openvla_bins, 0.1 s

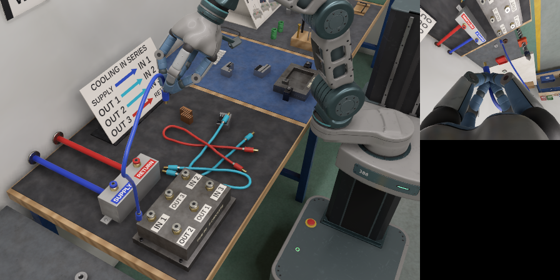R -82 -121 946, -51 78 36, -18 32 -93, 5, tips 0 -10 160, 8 0 160, 0 14 157, -14 0 157. Base. Camera 1833, 0 -73 -69

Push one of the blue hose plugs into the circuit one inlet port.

130 123 126 128 128 128 0 128 128 128 127 128 127 128 127 127 130 128 127 128 128 128
